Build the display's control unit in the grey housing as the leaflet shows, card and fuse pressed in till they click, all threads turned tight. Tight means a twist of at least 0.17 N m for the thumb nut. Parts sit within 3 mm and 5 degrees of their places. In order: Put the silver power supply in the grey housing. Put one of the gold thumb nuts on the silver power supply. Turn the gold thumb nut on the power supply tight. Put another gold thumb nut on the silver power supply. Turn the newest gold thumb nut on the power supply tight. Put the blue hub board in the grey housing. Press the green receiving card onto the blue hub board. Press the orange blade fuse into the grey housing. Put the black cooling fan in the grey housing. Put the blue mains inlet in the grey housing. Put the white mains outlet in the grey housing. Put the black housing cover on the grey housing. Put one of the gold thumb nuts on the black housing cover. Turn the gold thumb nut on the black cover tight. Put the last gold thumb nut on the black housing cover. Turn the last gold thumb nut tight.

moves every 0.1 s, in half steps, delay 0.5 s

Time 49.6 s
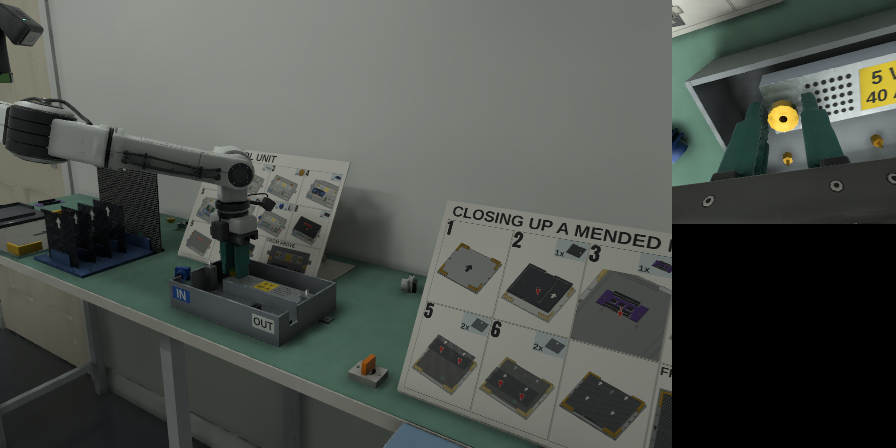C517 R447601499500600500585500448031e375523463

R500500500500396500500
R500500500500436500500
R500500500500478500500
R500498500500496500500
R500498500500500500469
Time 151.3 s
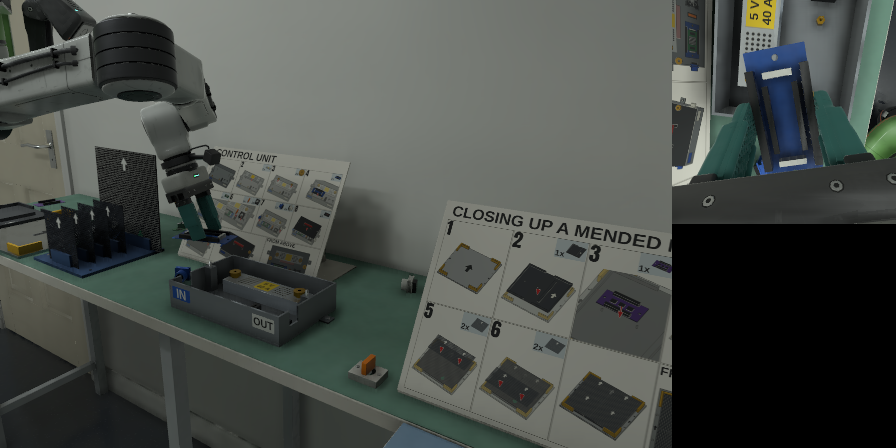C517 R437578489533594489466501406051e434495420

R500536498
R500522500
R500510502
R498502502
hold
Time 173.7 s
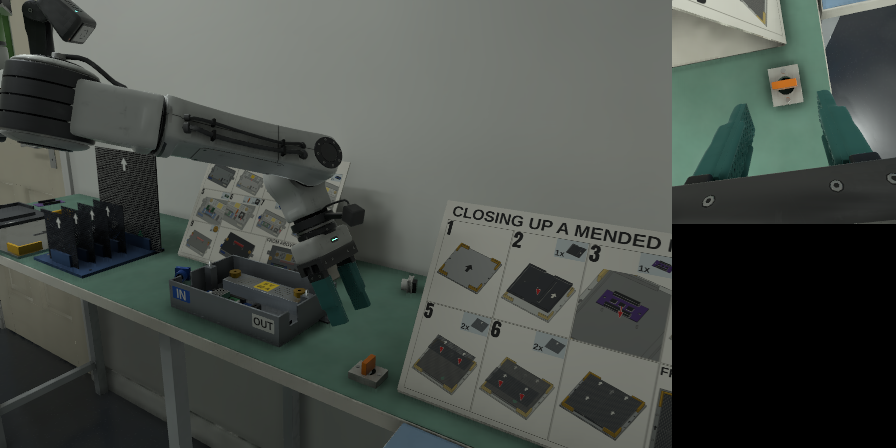C517 R508587423540588475446501416056e420507394

R502532500
R500522500
hold
R498502500
hold
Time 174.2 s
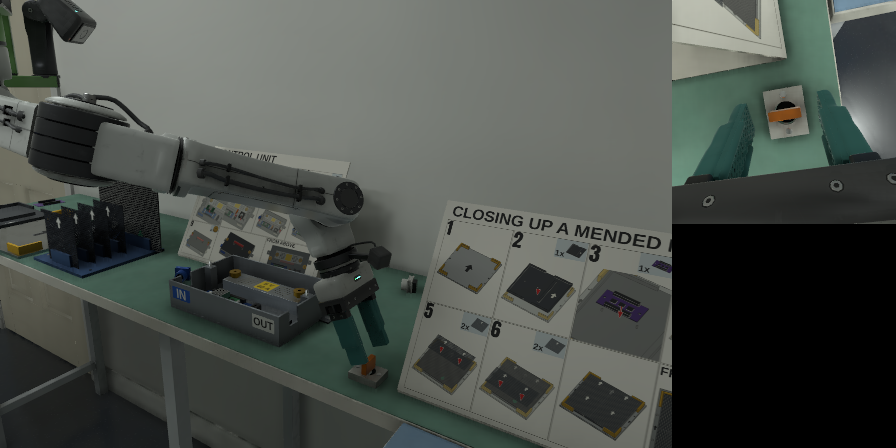C517 R515601419536590476445500416056e424518399

R500500498500500500460
R500500500500500500460
R500500500500500500460
hold
R500498500500500500460
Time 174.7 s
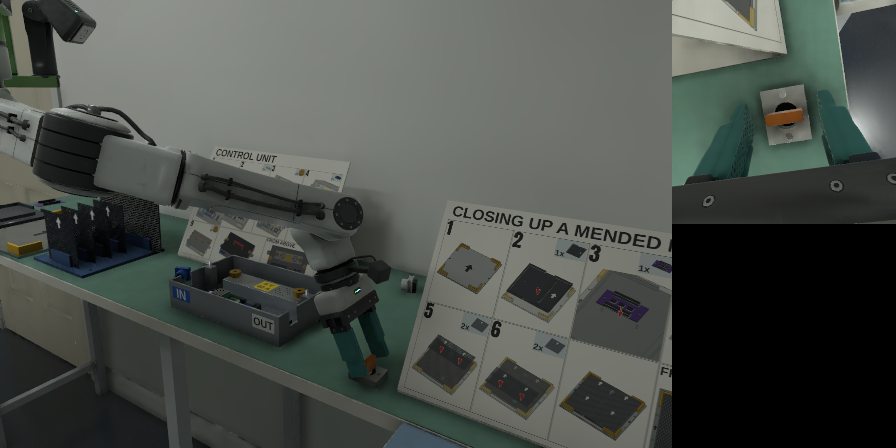C517 R515605419536590477446500416056e424522400

R498498500500500500460
hold
R500500500
hold
hold
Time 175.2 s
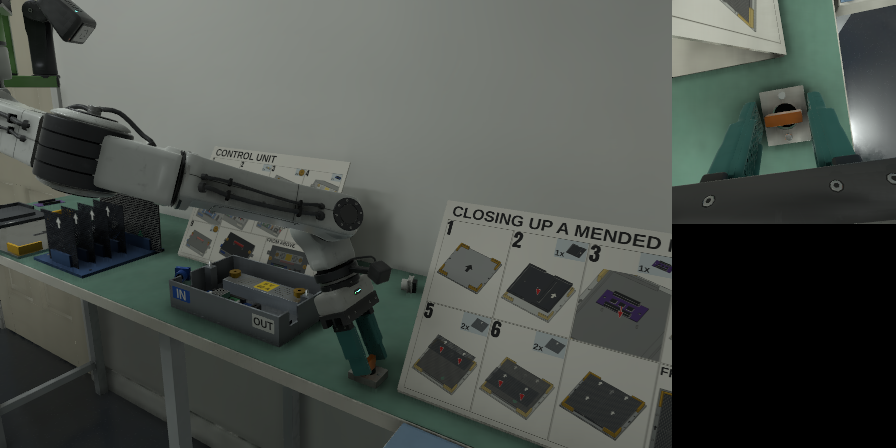C517 R515605419536590477445500416036e424522400

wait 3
R500490500
R500478500
R500466498
R498456500
R496444502
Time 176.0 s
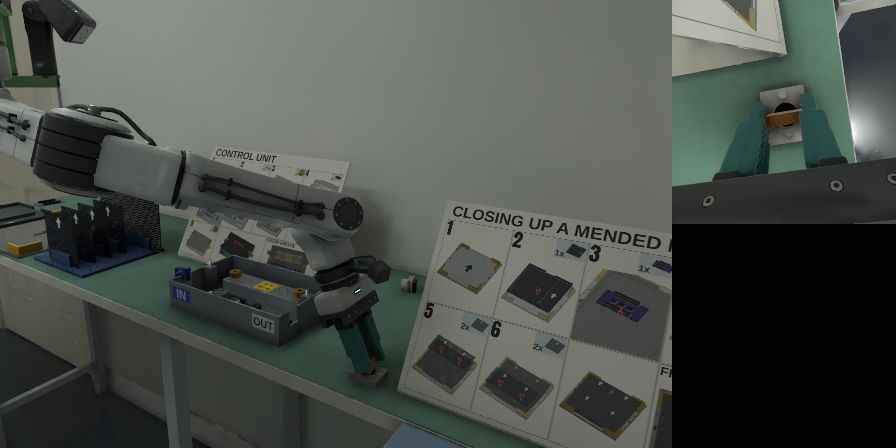C517 R515605419536590477445500416029e424522400

R490436506
R472434515
R457440521
R453462524
R459486521
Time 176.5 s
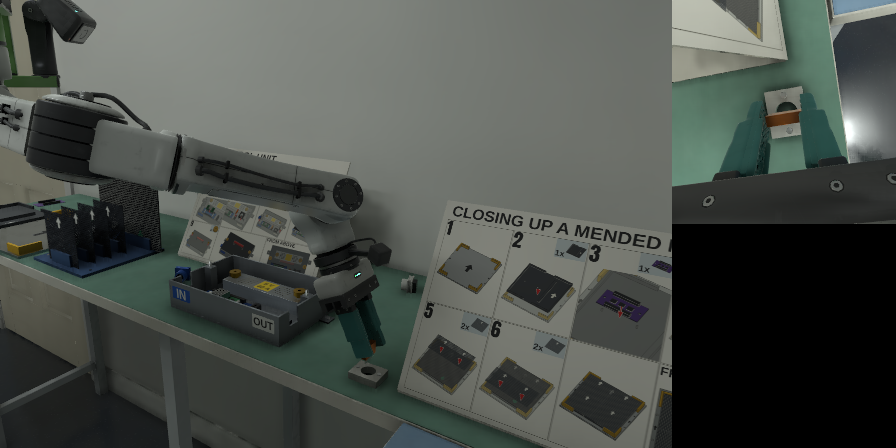C517 R515597419536590477446500416029e423518399

R476500513
R492500504
hold
hold
B500501500
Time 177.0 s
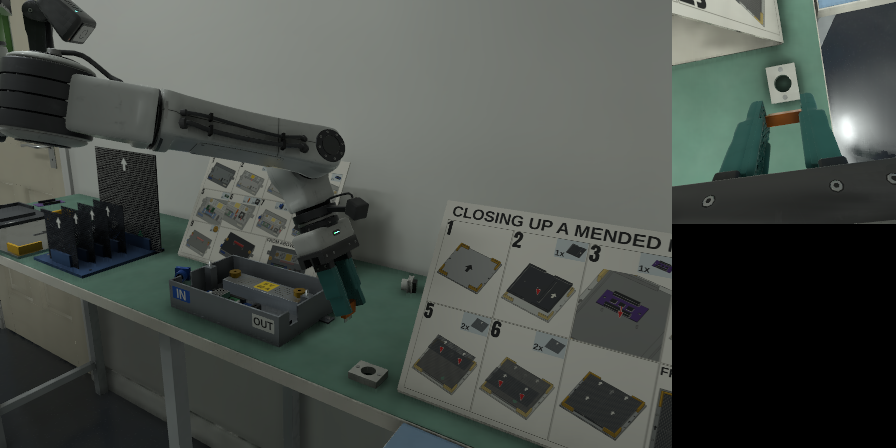C517 R506583424536590477446500416029e419506394

B498507500
B495517500
B493527501
B491536501
B489543500
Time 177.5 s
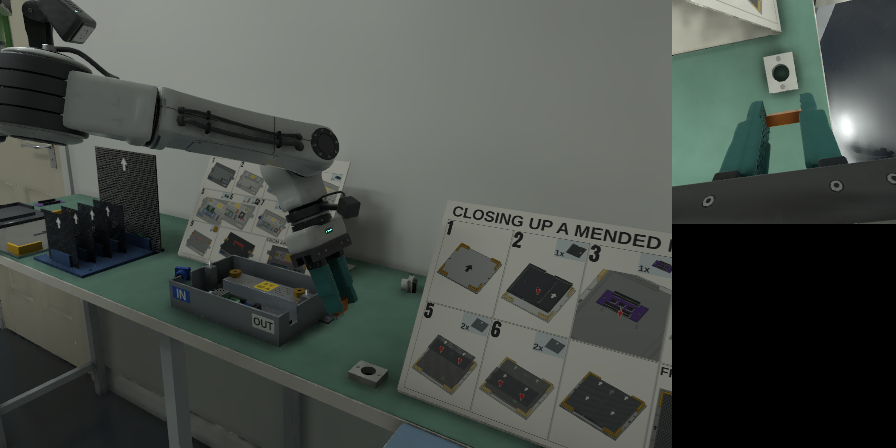C517 R504583425536590477445500416029e418505393

B487548501
B487549501
B488546501
B489541501
B491534500
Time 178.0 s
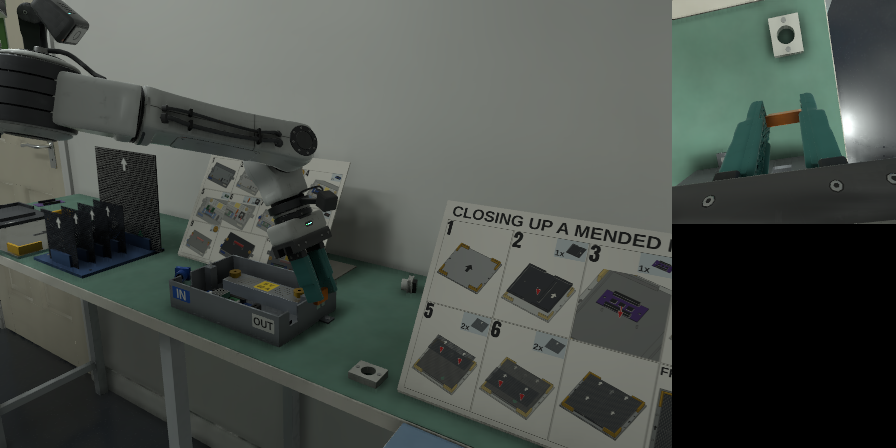C517 R494584436536590477446500416029e410505403

B493524500
B497512501
hold
hold
hold
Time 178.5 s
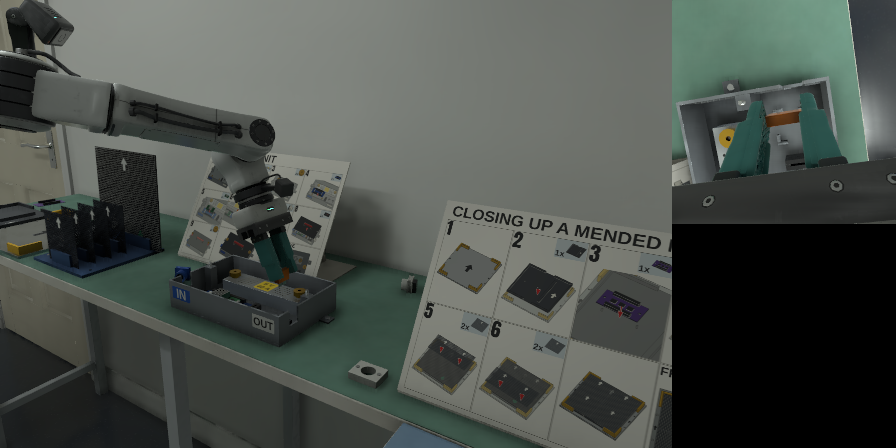C517 R477583456536590477446500416029e393505423

hold
hold
R474502511 B500500500
R451508520
R449526522
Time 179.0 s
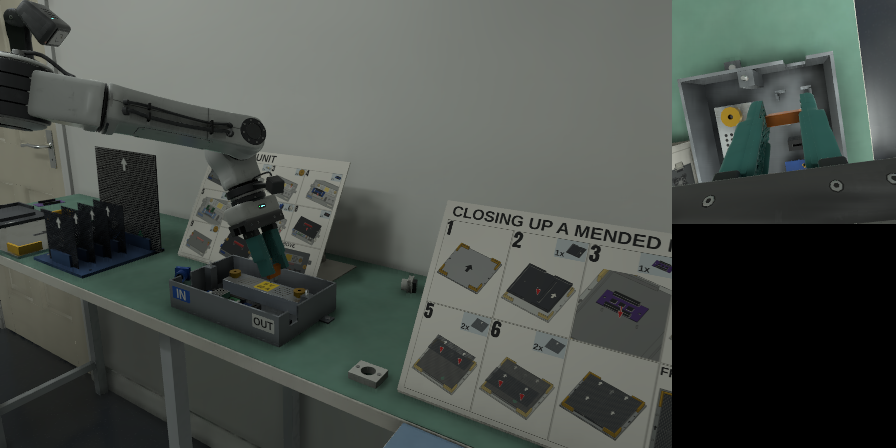C517 R474583460536590477446500416029e388505428

R461546517500502500500
R476552511
R490544504
R498534500
R500522500
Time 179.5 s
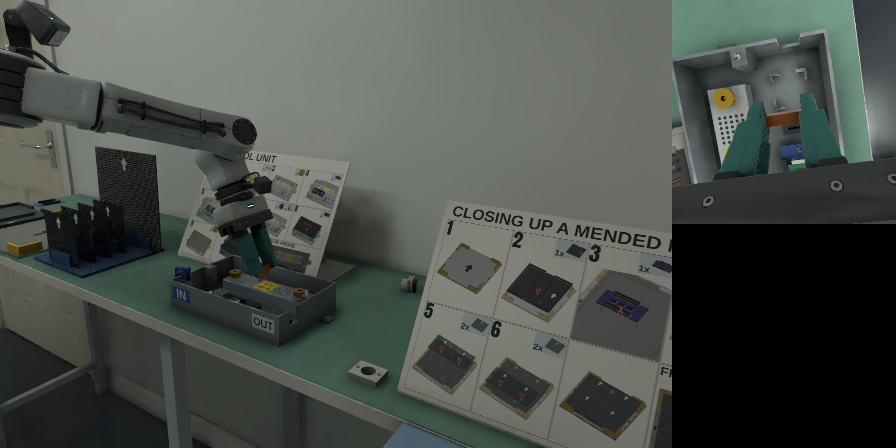C517 R467585463537590477446500416029e387504427

R500510500
hold
hold
hold
hold
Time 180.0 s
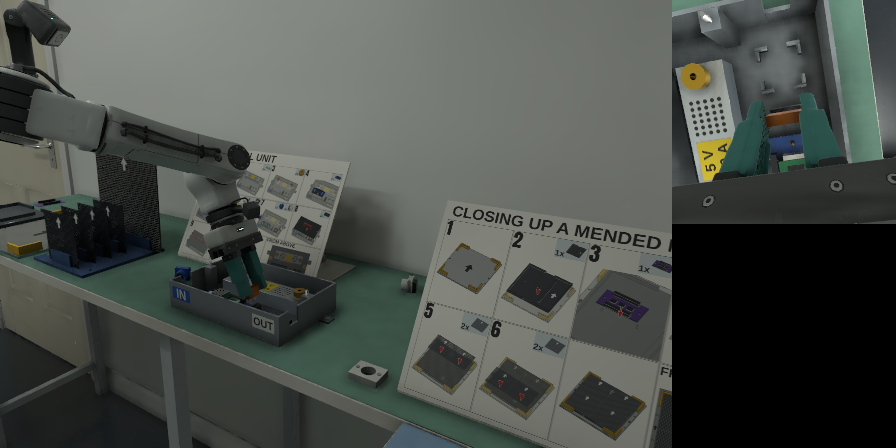C517 R463597465536590476445500416029e387510426

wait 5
R500498498
hold
hold
hold
R500502502
R498506502
R498508502
R500508502
R500510500
R500510500
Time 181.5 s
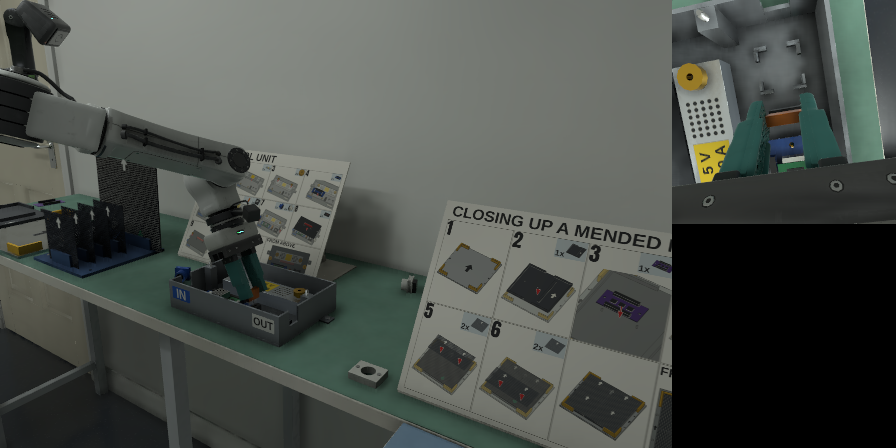C517 R463597464536590477445500416029e387511426

R500510500
R500512500
R500516500
R500518500
R500516500
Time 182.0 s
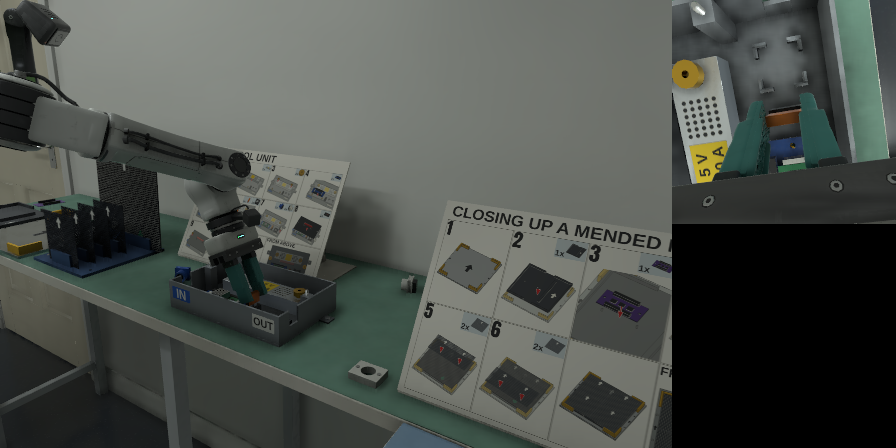C517 R463599465536590477445500416029e387512426

R500516500
hold
hold
R500504500
R500500500500500502510
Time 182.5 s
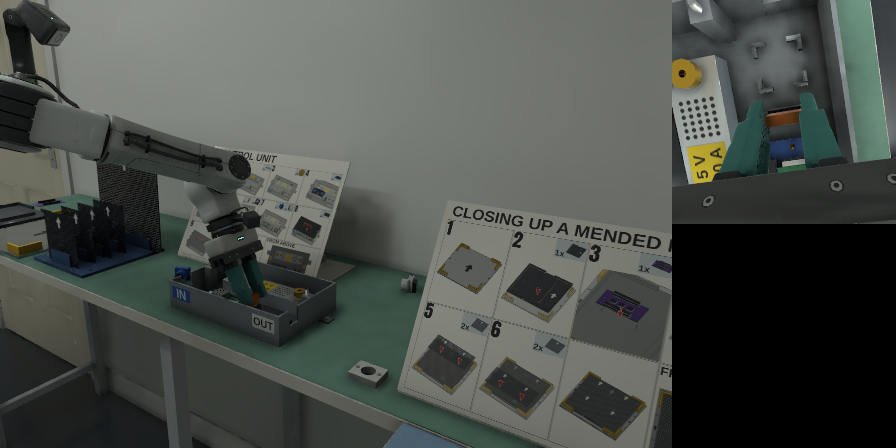C517 R463600465537590476445500416029e388513427

R500498500500500500508
hold
hold
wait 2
R498498500
R498488500
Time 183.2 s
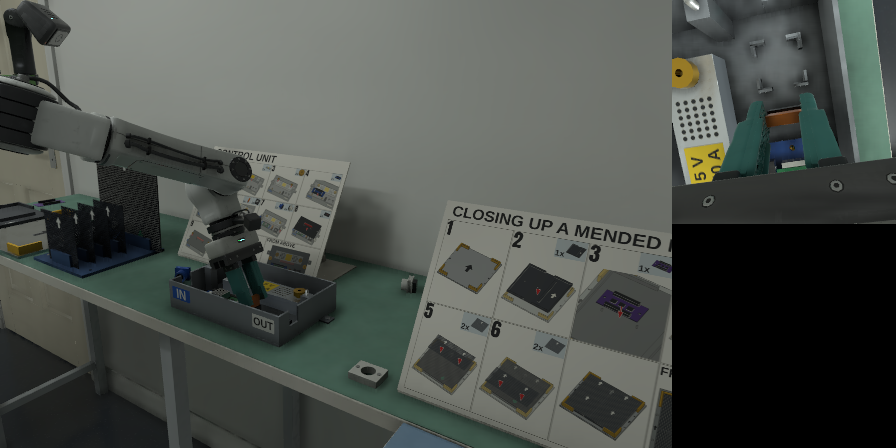C517 R463601465536590476445500416029e388513427

R500474500
R500458500
R500446500
R500446500
R500454498
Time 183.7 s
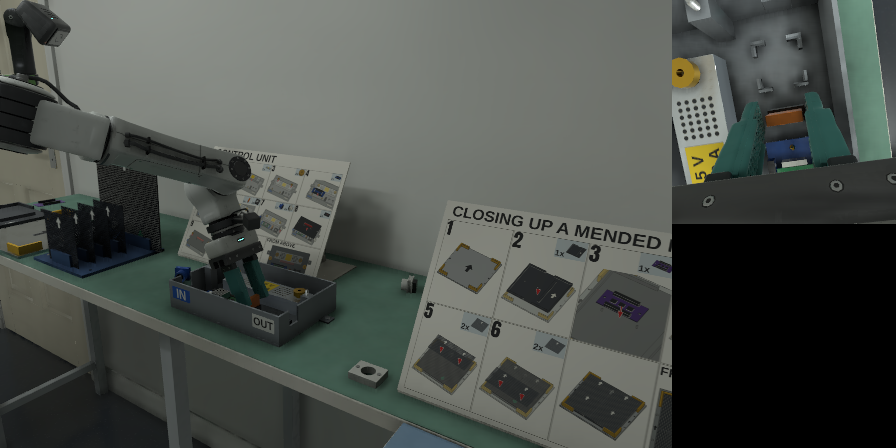C517 R463601465536590476445500416037e388513427

R500474500
R500490500
hold
hold
R485486523500498500529
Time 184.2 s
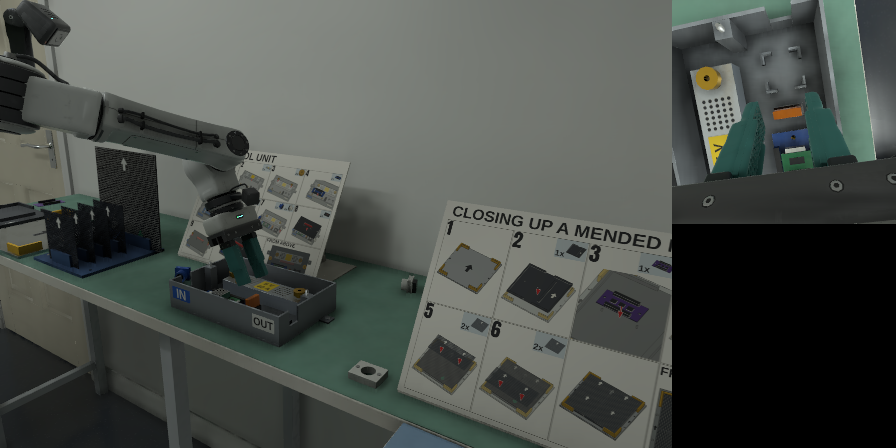C517 R463589465536590476445500416037e386506426

R468470549
R454456569500498500500
R447452580500498500500
R443450584500496500500
R443448586500496502500
R443448584500496502500
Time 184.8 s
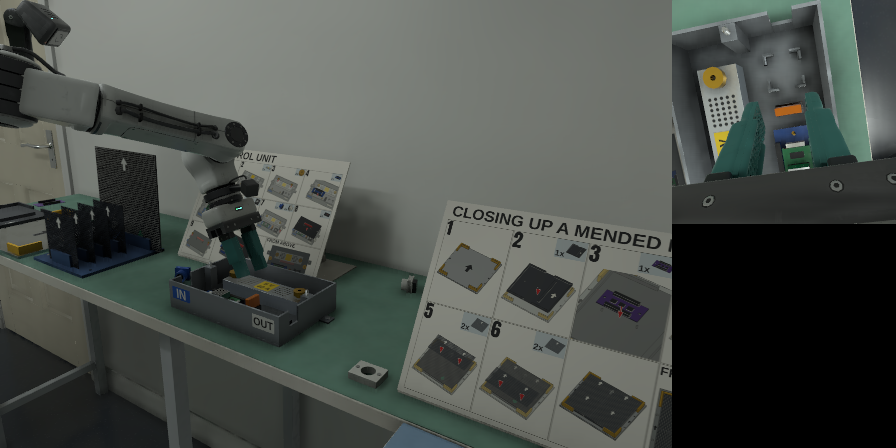C517 R462586467537590477446500416037e386503425

R445450586500494500500
R445450586500494500500
R445450586500496502500
R443448586500494502500
R443448586500494500500
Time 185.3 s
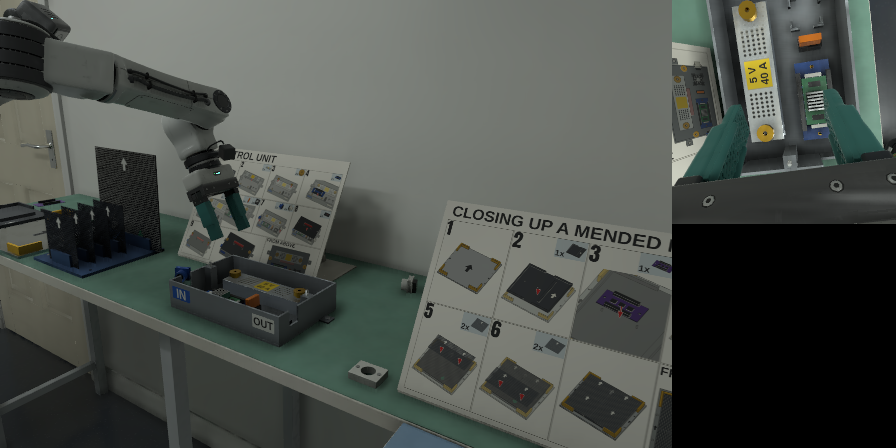C517 R447573488537590478448500414066e389494431

R443450584500494500500
R445450584500494502500e534492565
R445450584500494502500e534498569
R445452586500494500500e527484581
R443450586500494500500e517474586
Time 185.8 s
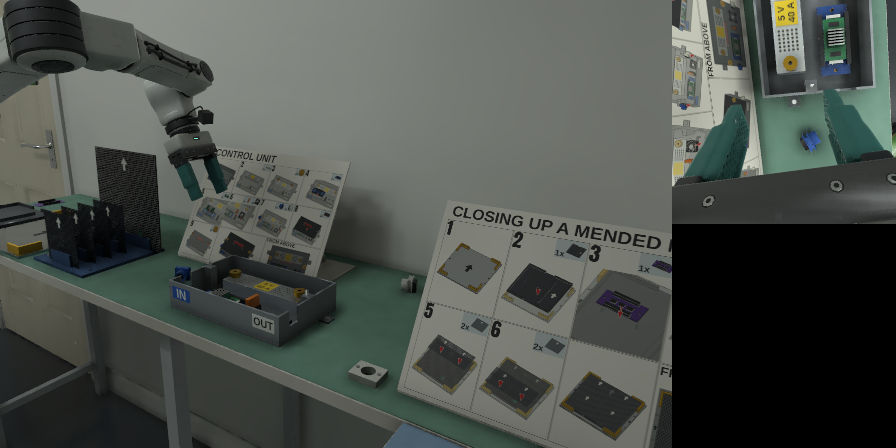C517 R432559511538590480453500412066e395484444

R443448586500494500500
R445454588500492500500
R447462594500492500500
R453476598500494500500
R459494603500494502500
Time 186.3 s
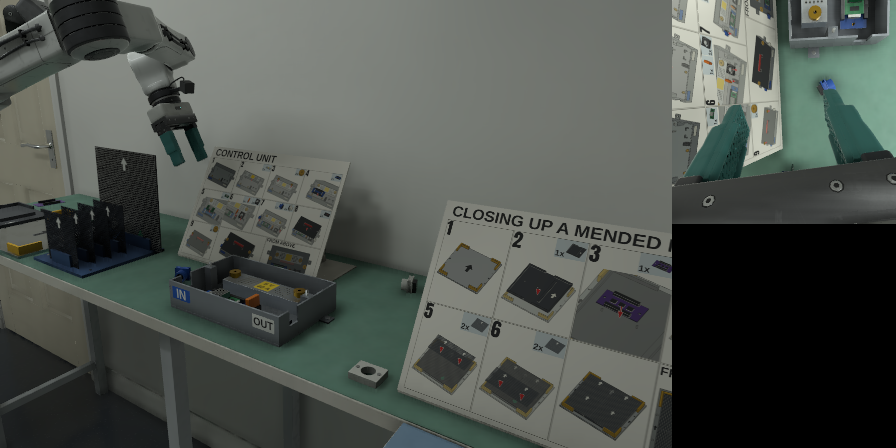C517 R417545534539590482458500409066e403479464

R469514605502494500500
R477530605502492500500
R483544603502492500500
R485552601500494500500
R479560595500494500500
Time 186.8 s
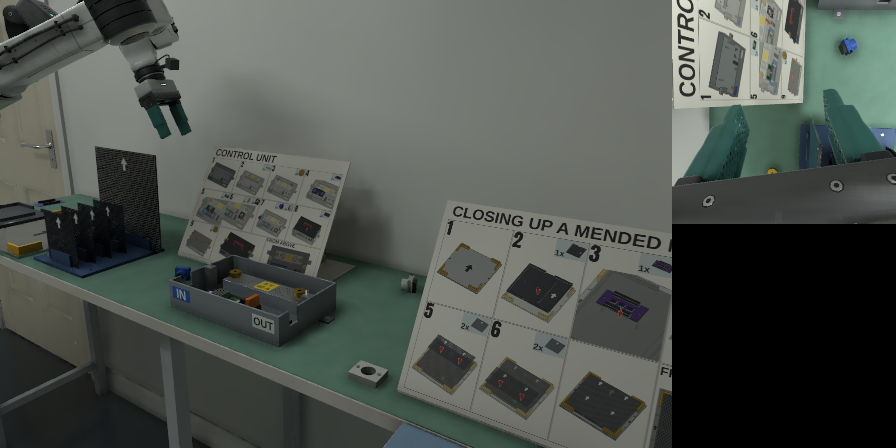C517 R402534559540590484464500407066e405473490

R467566585502494500500
R452570572502494500500
R438572558502492500500
R427574540
R421572529502494500500
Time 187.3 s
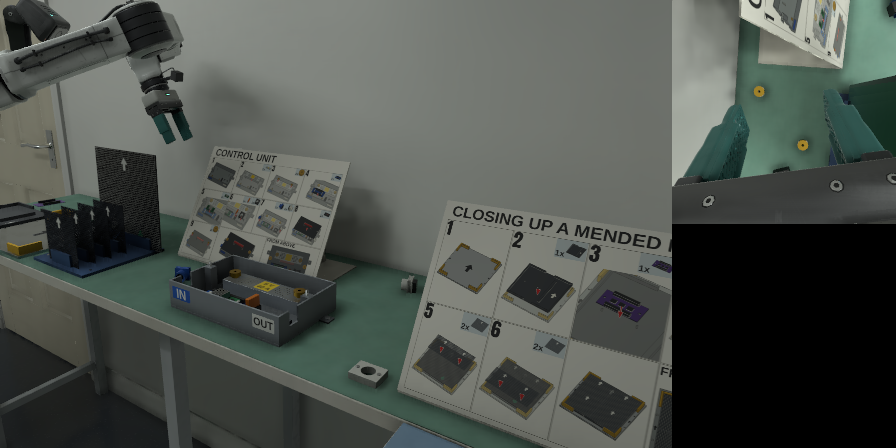C517 R396543587541590486469500405066e402479519

R415572523
R413572521500496500500
R413570519500496500500
R417568519500496500500
R432554514
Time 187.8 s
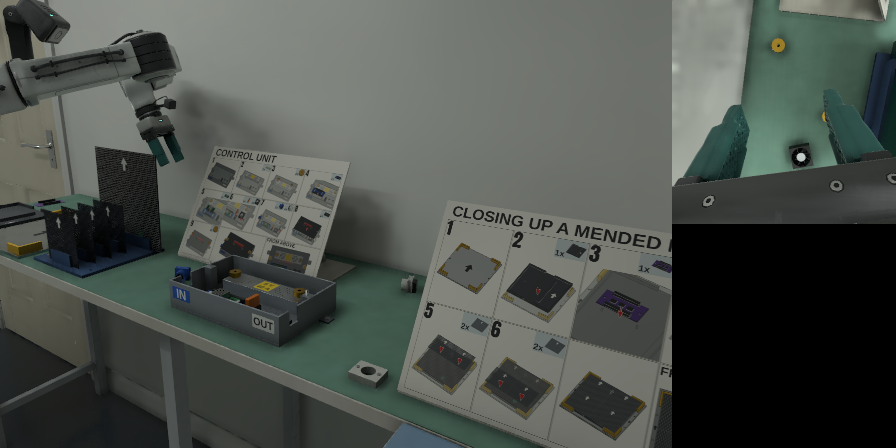C517 R382562605541590489474500403066e396491541

R450540510500498500500
R474520505
R492506502
hold
hold
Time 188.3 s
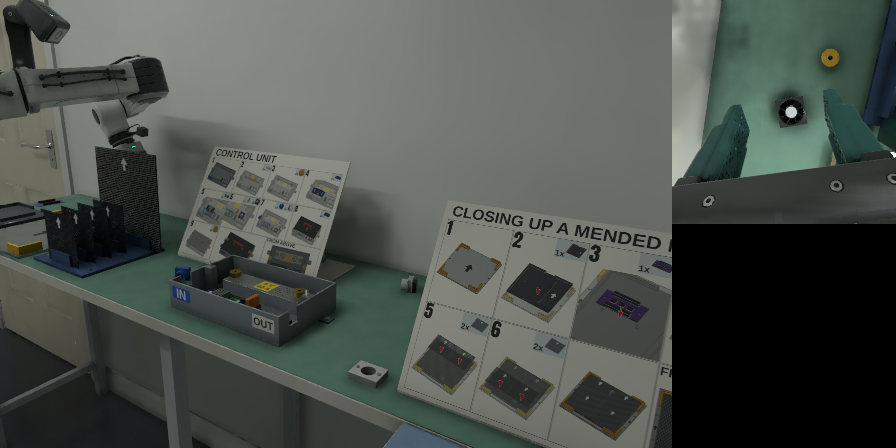C517 R359581611542590491478500402066e385504557

hold
R518520495
R534542493
R538558491502500502500
R528562493
R516558495500498500500
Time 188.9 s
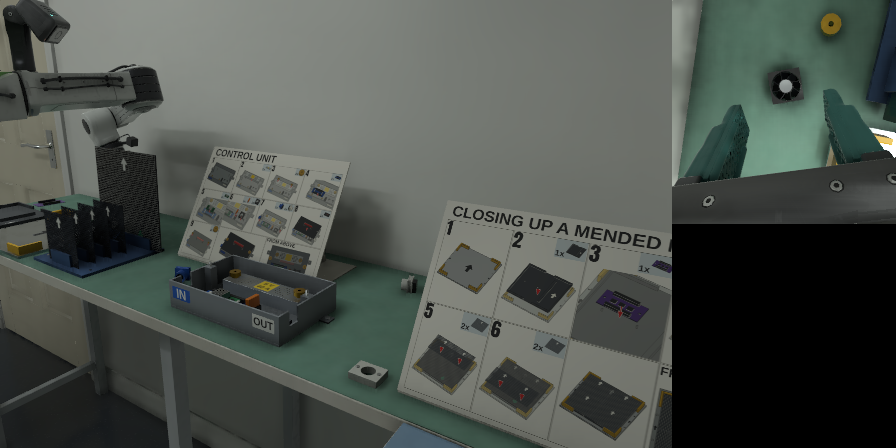C517 R352587612542590491479500402066e381508561

R506548500
R502534500
R500522500
hold
R500502500
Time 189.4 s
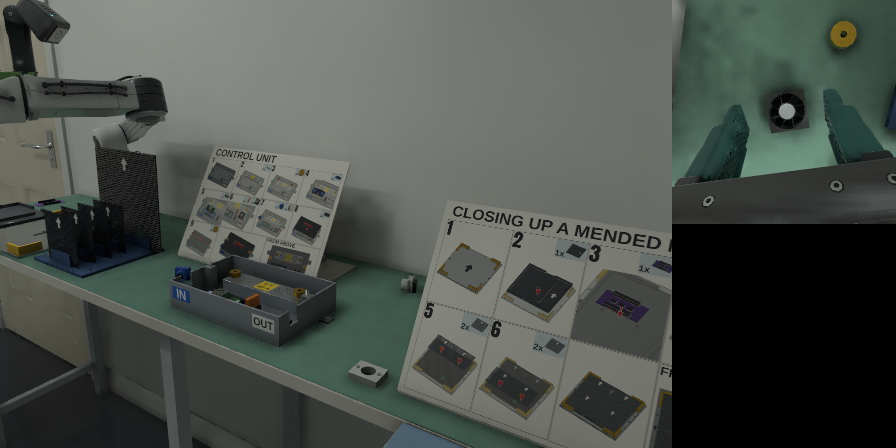C517 R359600611541591492479500402066e385514558

R500498500500500500460
R500500500500500500460
R500500500500500500460
hold
hold
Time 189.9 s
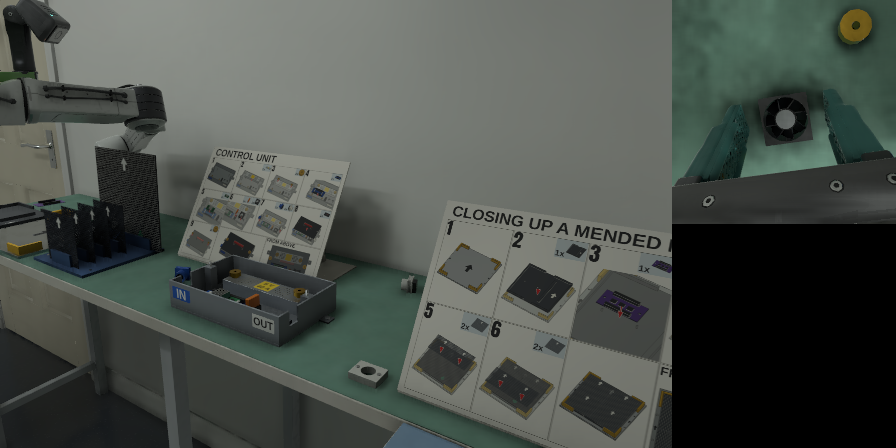C517 R360607611541591492480500402066e384519558

R498498500500500500460
R498498500500500500460
R500498500502500500460
hold
R500500500500500500500
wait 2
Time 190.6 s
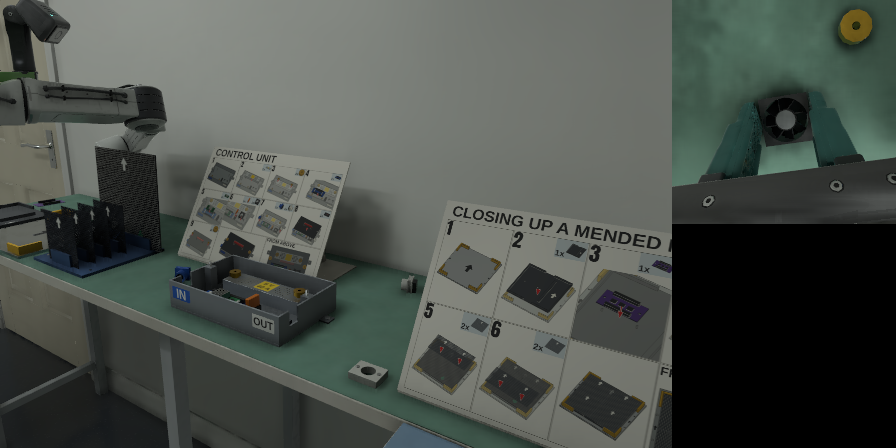C517 R360607611541591492480500402040e384519558

hold
hold
hold
R500486500
R500470500
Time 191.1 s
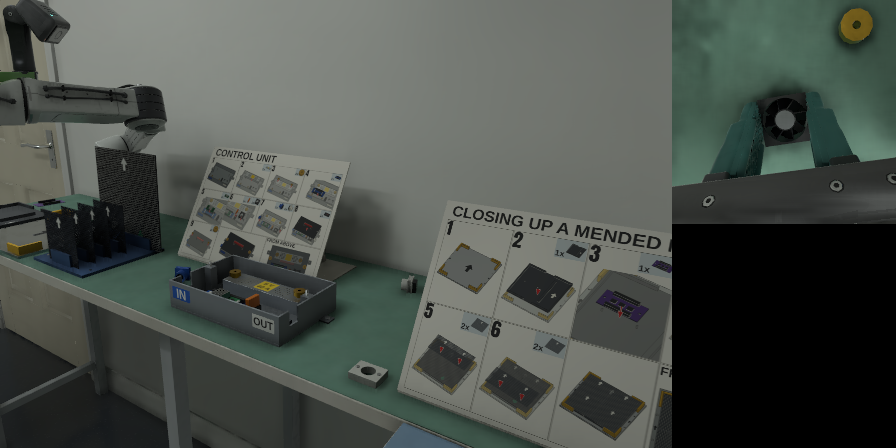C517 R360607611541591492480501402039e384519558

R500448500
R502430496
R510408492
R520392485500502500500
R529388477500504500500
R539392469
R547398462498504500500
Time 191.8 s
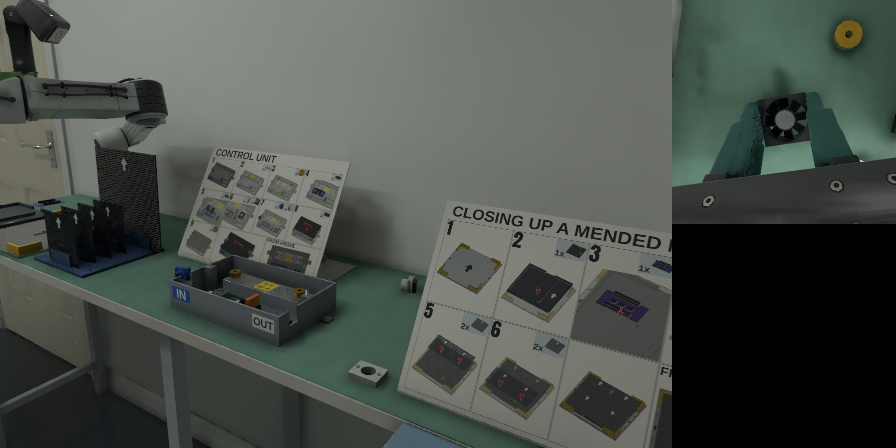C517 R360599611541591492480501402039e385515558

R553402460498506500500
R557406456
R559406454500506500500
R562410452500506500500
R566418448500506500500
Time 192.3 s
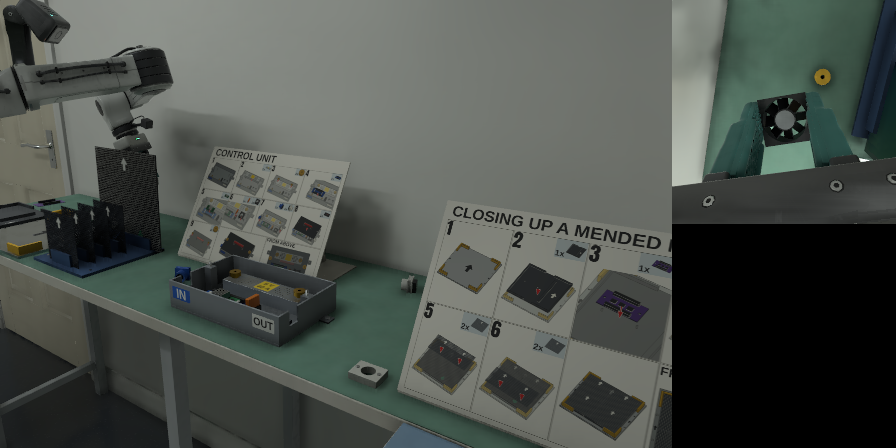C517 R367570605541591492478501402039e391498549

R574430440498506498500
R580442433498506498500
R584458429500508500500
R586472425500508500500
R586486421500506500500
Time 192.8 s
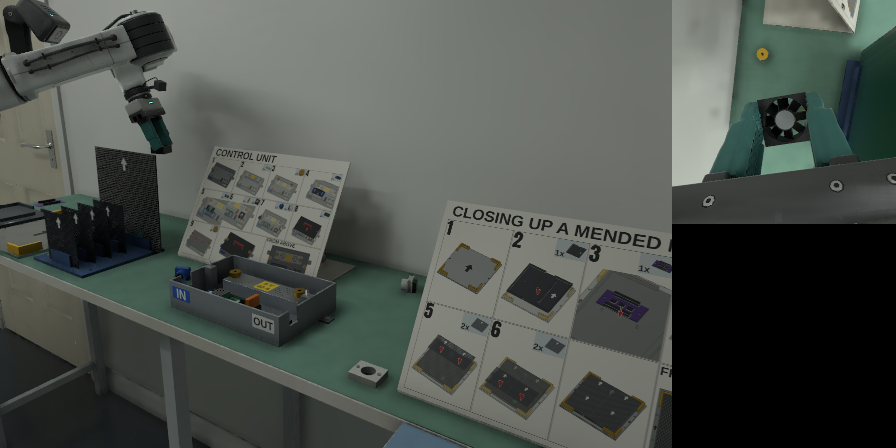C517 R383545593540591490474501404039e399481530

R583496417500506500500
R579508411500508500500
R573518408498508500500
R565528404498506498500
R559538404500506498500
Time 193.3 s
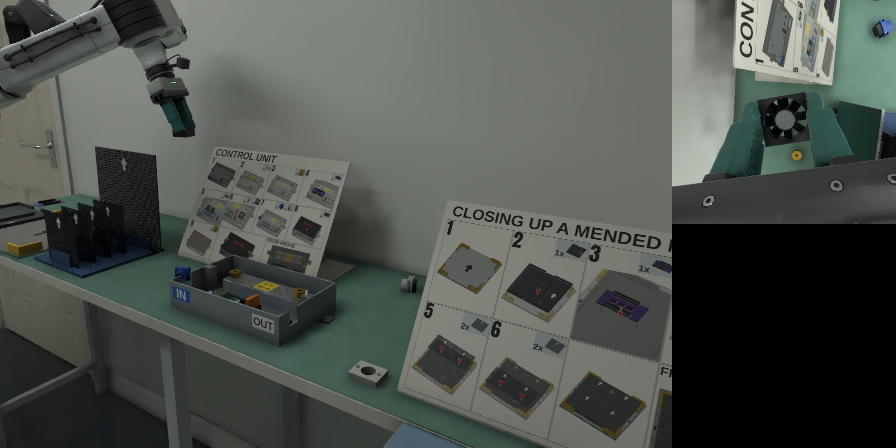C517 R405533574540591487467501405039e404473505

R553544404500508500500
R551544402500508500500
R549546402500506500500
R549546402500506500500
R549546404500508500500
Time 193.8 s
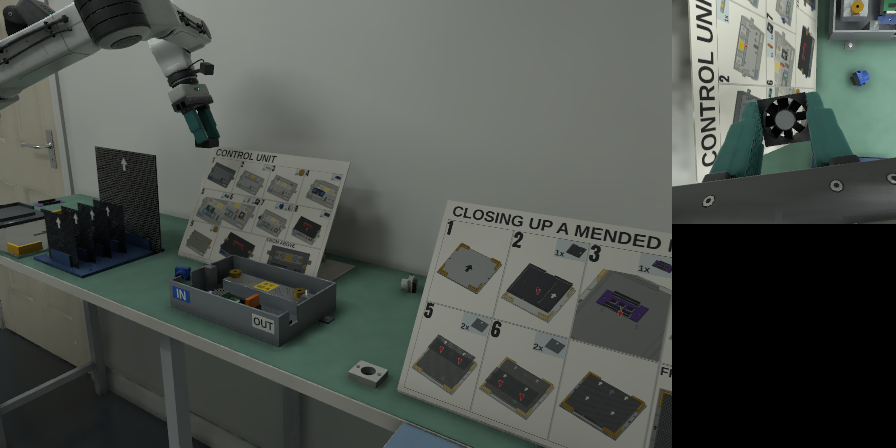C517 R425538549539591484462500408039e405475479

R551546402500508500500
R551546402500506500500
R551546402500506500500
R549546404500506498500
R549546402500506498500
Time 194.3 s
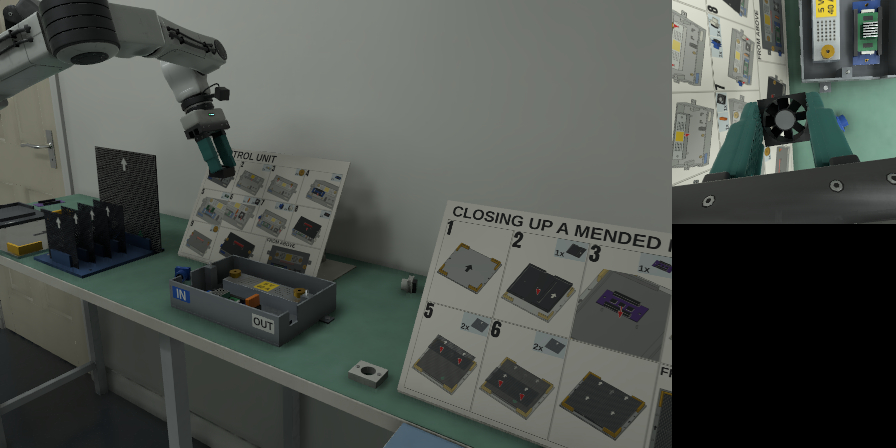C517 R439551523538591482456500410039e401482456

R549546404500504500500
R551546404500504500500
R551546404500504500500
R549550404500504498500
R547558408500504498500
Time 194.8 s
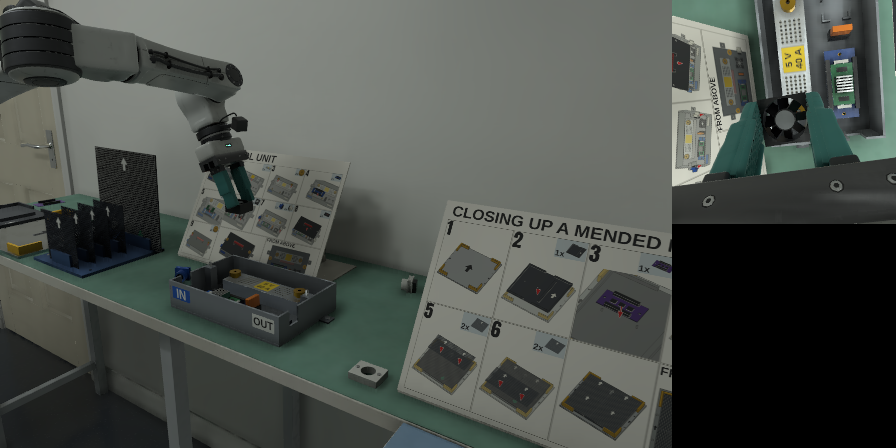C517 R453564496537591480450501413039e394490439

R543566419500504500500
R532576439
R521580459
R511572482
R504558496
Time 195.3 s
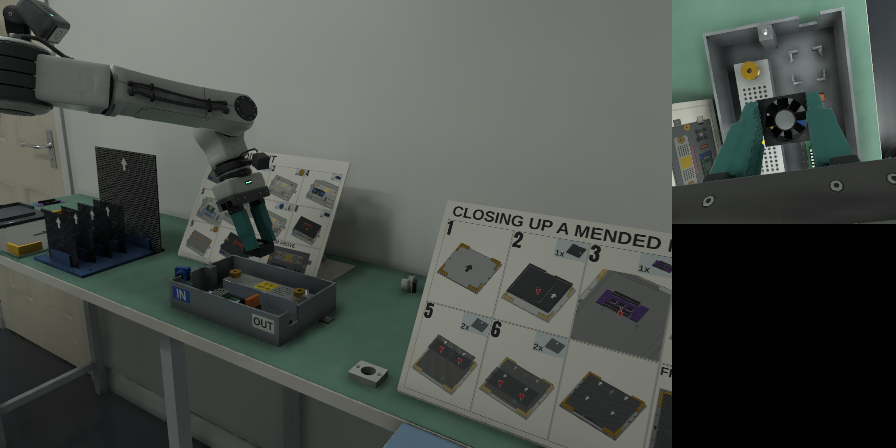C517 R467577470536591478447500415039e389500429

R500540500
R498526500
R498512500
hold
R500498500
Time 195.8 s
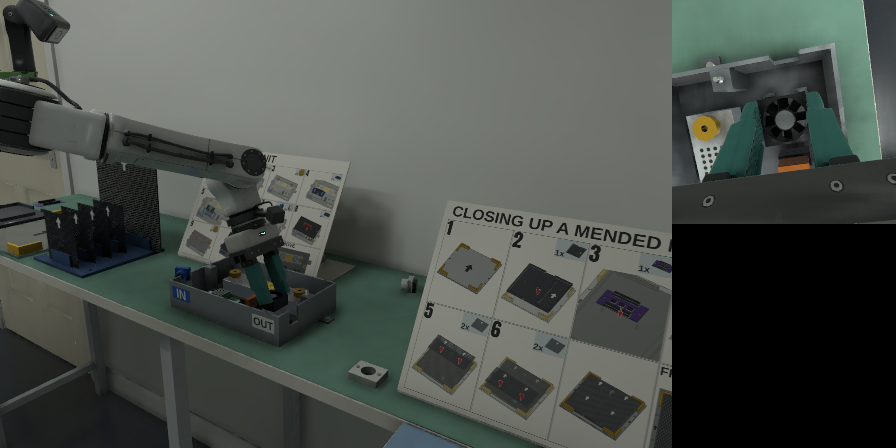C517 R474597458535591478446500416039e388514428

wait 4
R500500500
R500504502498500498500
R500508502
R500508500
R500508500
R500508500
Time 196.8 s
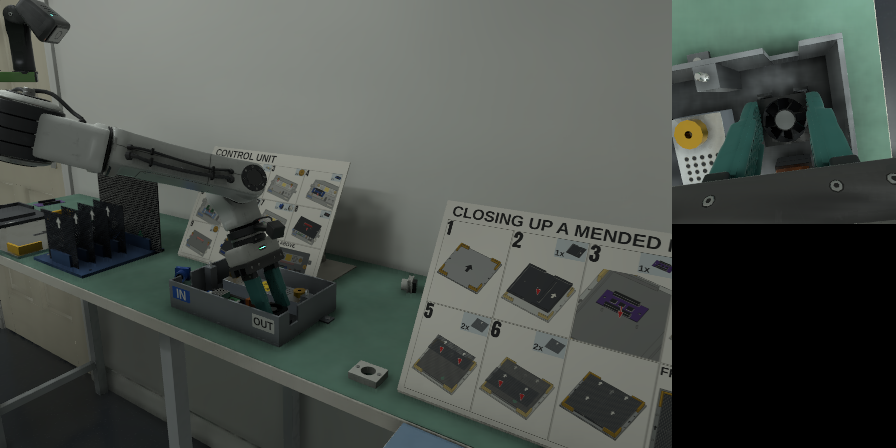C517 R474602458535591478446500416039e389518429

R500508500
R500508500
R500506500
R500504500
hold
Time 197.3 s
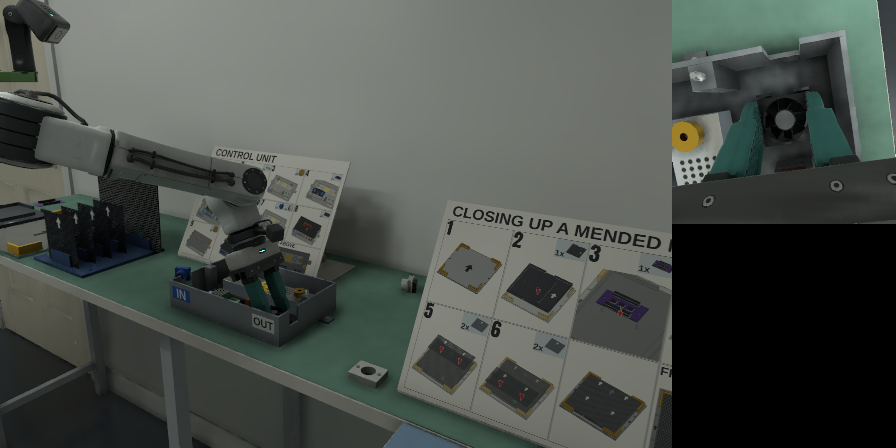C517 R474604458536590477446500416039e389519429

hold
R500500500
hold
hold
hold
R500500500500500500510
R500500500500500500508
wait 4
R500496500
R498488500
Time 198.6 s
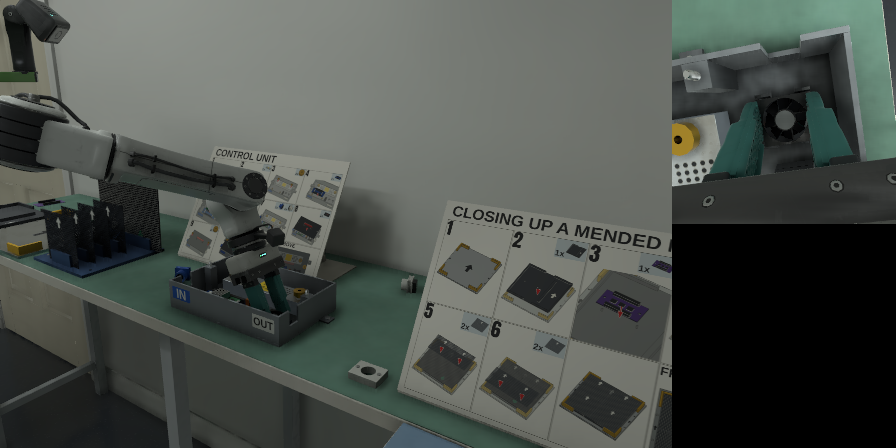C517 R474606458536591477446500416039e389520429

R498478500
R500466500
R500454500
R500442500
R500438500
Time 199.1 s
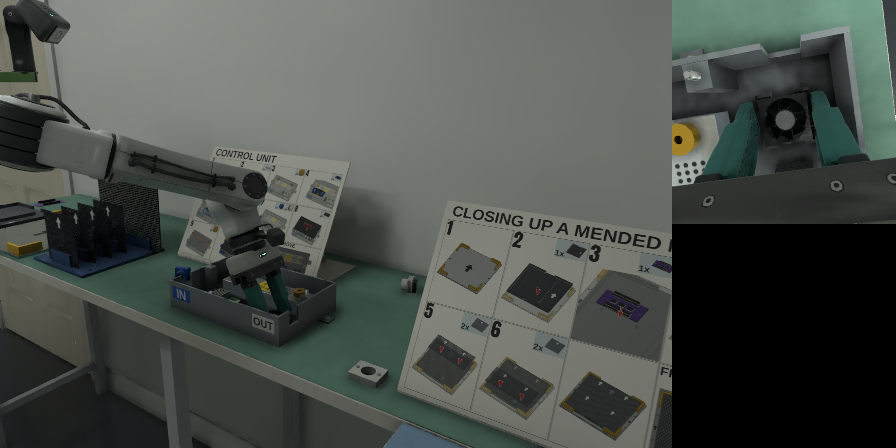C517 R474605458536590477446500416047e389520429

R500448500
R500462500
R500482500
hold
R500500500
